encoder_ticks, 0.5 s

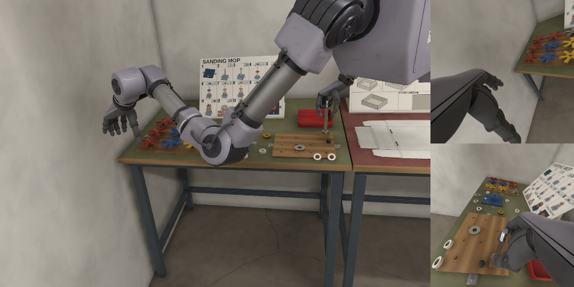R joints -17 38 116 59 -63 -1, 360 -308 896, -21 33 -92, 93 35 -8, 17, tips 15 24 125, 22 68 125, 5 44 74, -11 40 66, -27 37 60. L joints 25 25 92 25 -80 1, 593 425 1026, 0 0 -100, -100 0 0, 96, tips 15 12 123, 26 -105 124, 5 -106 125, -16 -106 122, -40 -102 103. Torso joints 553. Base. Camera -353 819 1494, 70 -54 -47, -65 -75 -10
1849,2481,3372,2722,1335,2036,17,15,24,125,22,68,125,5,44,74,-11,40,66,-27,37,60,2332,2333,3095,2331,1140,2058,96,15,12,123,26,-105,124,5,-106,125,-16,-106,122,-40,-102,103,553,0,0,2048

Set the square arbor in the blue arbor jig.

1855,2457,3350,2710,1333,2012,16,15,26,125,22,68,126,5,44,74,-11,41,66,-27,38,60,2333,2334,3095,2332,1139,2058,96,15,12,123,26,-105,124,5,-106,125,-16,-106,122,-40,-102,103,553,0,0,2048
